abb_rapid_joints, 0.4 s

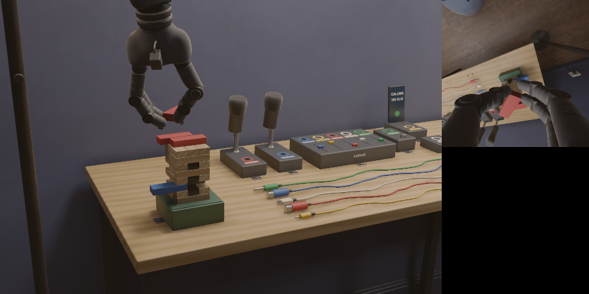R joints -24 137 5 101 -70 27 127, 645 -683 269, -11 -24 -96, 98 -16 -7, 14, tips 0 -19 175, 15 13 176, -15 21 178. Torso joints 609. Base. Camera 678 307 532, -13 -94 -31, -99 13 0
MoveAbsJ [-24.0,137.1,5.5,100.8,-69.7,27.1,126.6], vmax, fine, tool0;
g_MoveTo 13.8;
Set_thumb [0.0,-19.5,175.3];
Set_index [15.2,13.2,175.7];
Set_middle [-15.2,20.5,178.2];
Set_torso [608.6];
Set_base [0.0,0.0,0.0];

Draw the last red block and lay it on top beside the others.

MoveAbsJ [-30.0,138.2,7.1,91.6,-72.9,32.3,135.7], vmax, fine, tool0;
g_MoveTo 0.4;
Set_thumb [0.0,-13.3,173.1];
Set_index [15.2,13.8,175.4];
Set_middle [-15.2,11.5,175.1];
